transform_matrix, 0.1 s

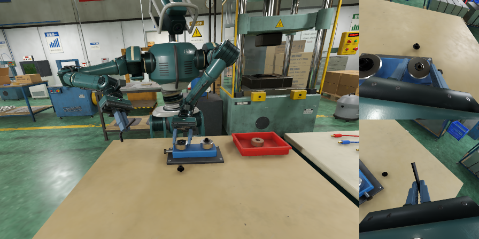R 500 -236 206, 70 30 -65, 65 -65 40, 7. L 400 -28 71, 76 -27 -59, -34 -94 0, 56. Base. Camera 1091 -115 434, -93 11 -34, 14 99 -5
right matrix: 0.299 0.648 0.701 0.500 0.699 -0.649 0.302 -0.236 0.650 0.399 -0.646 0.206; gripper: 0.007
left matrix: 0.554 -0.337 0.761 0.400 -0.195 -0.941 -0.275 -0.028 0.809 0.004 -0.587 0.071; gripper: 0.056
base: 0.000 0.000 0.000

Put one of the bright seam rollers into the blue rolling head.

right matrix: 0.299 0.647 0.701 0.500 0.699 -0.649 0.302 -0.236 0.650 0.400 -0.646 0.206; gripper: 0.000
left matrix: 0.556 -0.337 0.760 0.400 -0.202 -0.941 -0.270 -0.027 0.806 -0.003 -0.592 0.071; gripper: 0.071
